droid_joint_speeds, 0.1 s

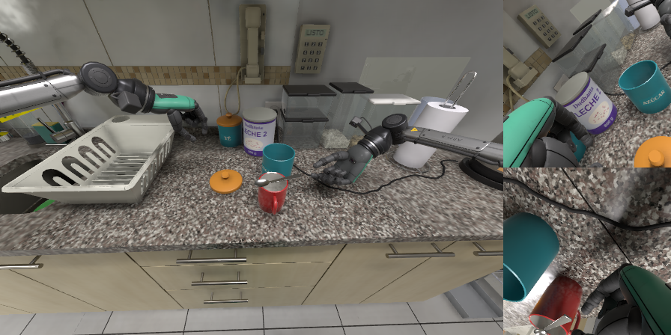R joints 102 60 -105 79 -32 80 -96, 498 -193 1006, -26 97 0, 1 0 -100, 10, tips 15 29 124, 15 64 125, 6 43 74, -10 40 66, -21 39 60. L joints 113 59 -98 98 114 -42 -19, 574 136 1081, 19 -23 -95, -59 75 -30, 12, tips 15 -28 124, 15 -65 126, 7 -44 74, -10 -40 66, -21 -39 60. Torso joints 244. Camera 145 -3 1307, 77 -2 -63, -3 -100 0

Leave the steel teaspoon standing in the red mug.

[-0.03, -0.02, 0.00, 0.08, -0.01, -0.10, 0.04, 0.90, 0.000, 0.000, 0.000, 0.000, 0.000, 0.000, 0.000, 0.000, 0.000, 0.000, 0.000, 0.000, 0.000, 0.000, 0.000, 0.00, -0.01, 0.00, -0.01, 0.00, 0.00, 0.00, 0.88, 0.000, 0.000, 0.000, 0.000, 0.000, 0.000, 0.000, 0.000, 0.000, 0.000, 0.000, 0.000, 0.000, 0.000, 0.000, 0.000]
